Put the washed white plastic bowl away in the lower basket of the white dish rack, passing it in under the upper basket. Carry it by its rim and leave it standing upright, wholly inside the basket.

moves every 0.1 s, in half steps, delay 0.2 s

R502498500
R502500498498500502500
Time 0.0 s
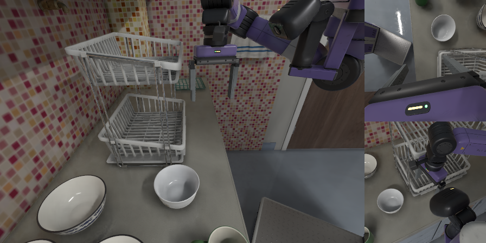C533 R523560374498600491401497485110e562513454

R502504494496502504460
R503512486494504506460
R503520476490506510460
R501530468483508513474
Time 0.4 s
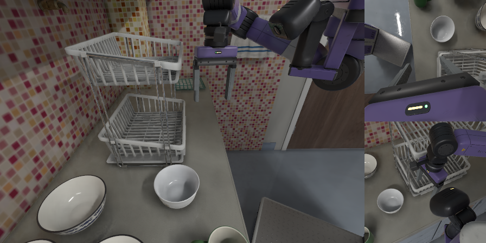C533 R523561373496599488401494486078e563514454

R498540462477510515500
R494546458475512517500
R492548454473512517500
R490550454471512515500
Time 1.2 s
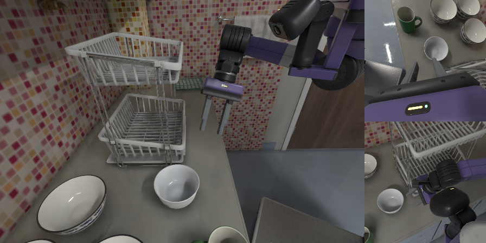C533 R519581355472586458404473509044e564534463

R483570443476516505500e489604485
R484564449480514503500
R486552457484512501500
R489538471488508501500
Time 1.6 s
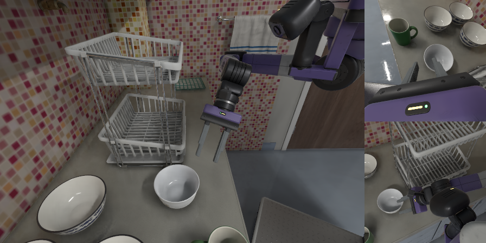C533 R515596343463576446407472525044e562554461

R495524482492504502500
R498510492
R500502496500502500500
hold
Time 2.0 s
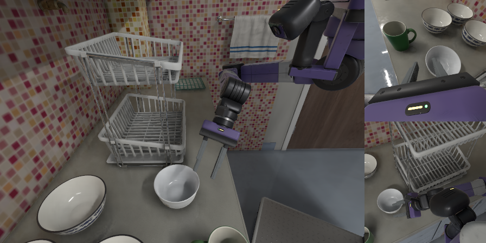C533 R513604337460571442409474532044e562568458

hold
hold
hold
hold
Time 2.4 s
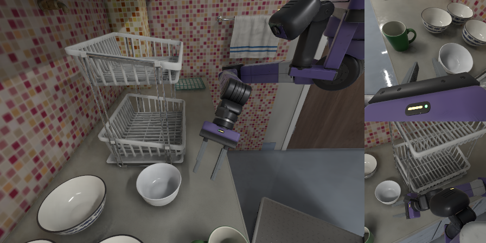C533 R513604336459571443409474533044e561568457

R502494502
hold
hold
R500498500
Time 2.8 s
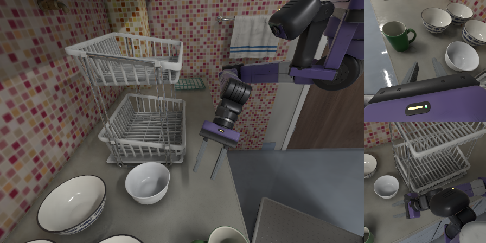C533 R513603337459571443409474533044e561568457

R492500500500502500500
R482502499498504500500
R462506498498510500500
R444510497500514502500
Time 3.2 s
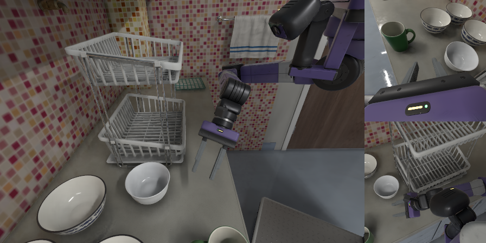C533 R511604337459571443409474534044e561568457

R430514495500518502500
R422520494500520500500
R422524492500518500500
R428528491500514502500
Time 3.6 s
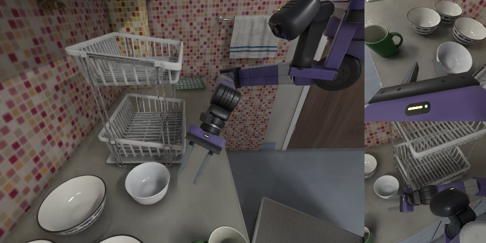C533 R498607336452570448414474544044e558571453

R444532489500508502500
R460532490
R476524493
R488518495500500502460
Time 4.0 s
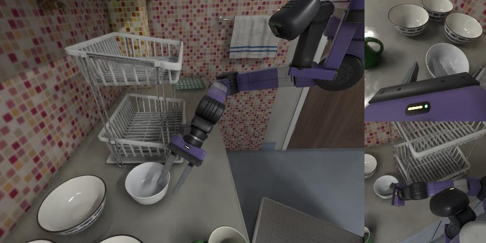C533 R484614334448571452418474551044e553574445

R496508496500500500460
R500502498500500500460
R502498500500500500468
R502498502
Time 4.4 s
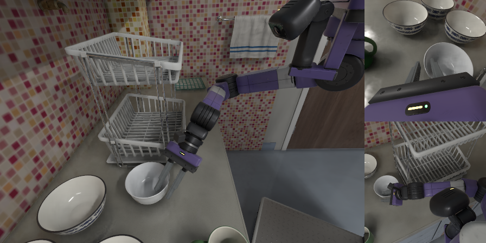C533 R481618332448571452418474551021e553577442

hold
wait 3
R502488500
R504476500
R512460501
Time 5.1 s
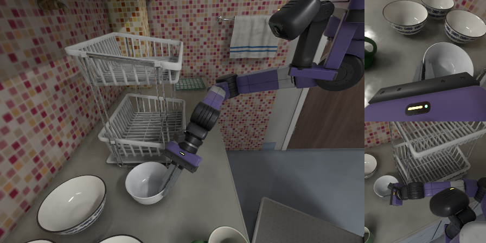C533 R481618333448570452418475551006e553577442

R526448503500496502500e499468516
R550448508500494502500
R574450511500492500500
R589456516500490500500
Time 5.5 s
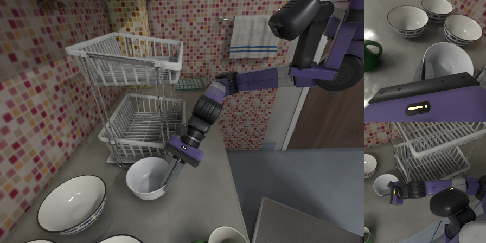C533 R485609333448570451417474550006e553571446

R595460520500488500500
R595466526500488500500
R593468534500488500500
R586470548500490498500
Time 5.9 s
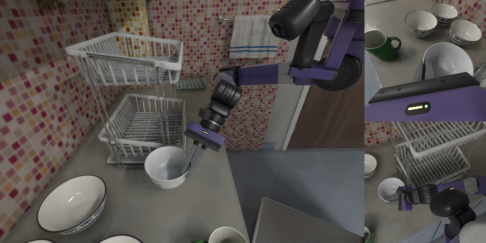C533 R501602337452570448414474545006e557569453

R575470560500494498500
R561470573500496496500
R544472582500500496500e587468566
R520472585500508496500
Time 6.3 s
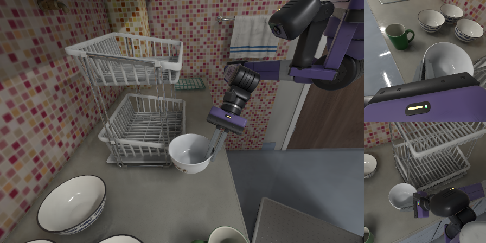C533 R520595347455570445412475539006e569566465

R500476584500516496500
R480480577502522500500
R465482568502526502500
R455486556502526504500
